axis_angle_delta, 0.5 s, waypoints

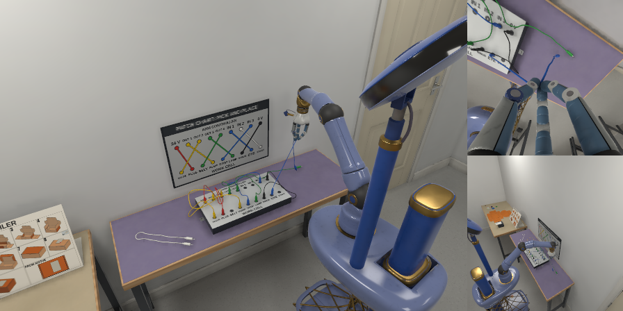R 586 -178 284, 1 8 -100, -17 -98 -8, 5, tips 0 -18 153, 6 -3 147, -5 -3 148. Base. Camera -402 878 1157, 69 -44 -57, -57 -82 -6

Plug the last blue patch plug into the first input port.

position: 0.0 -0.9 0.7; rotation: -0.28 -0.76 -0.58 0.5; gripper: 0.6; thumb: 0.0 2.7 -1.2; index: -1.5 -0.2 -0.8; middle: 1.6 -0.3 -0.9
base: 0.0 0.0 0.0
